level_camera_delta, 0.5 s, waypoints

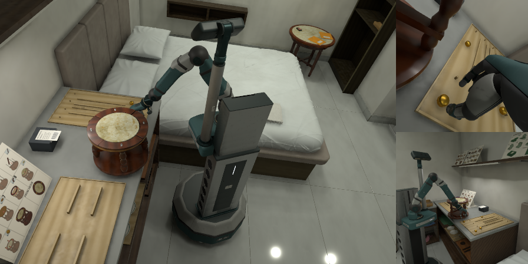R -248 1189 1244, 0 100 -2, -99 1 16, 26, tips 15 19 124, 15 75 125, 6 44 74. Base. Camera 2048, 8 71 70, 99 -11 0

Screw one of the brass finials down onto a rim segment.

R498554499502498500501t500500500i500500500m500500500 B500500500
